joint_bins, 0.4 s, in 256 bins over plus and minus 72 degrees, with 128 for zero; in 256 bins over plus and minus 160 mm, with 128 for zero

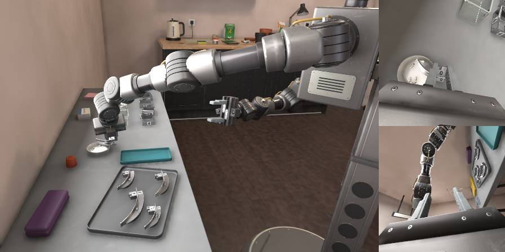R joints 26 8 -70 96 -1 6 -56, 412 202 177, 25 95 20, -4 22 -97, 55. L joints 76 26 -120 23 -27 40 -98, 748 403 43, 39 -35 -85, -58 -81 7, 21. Torso joints 778. Camera -44 1054 553, 50 -76 -41, -83 -56 3

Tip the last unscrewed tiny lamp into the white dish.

128 128 128 128 128 128 128 127 137 146 142 165 115 100 131 0 128
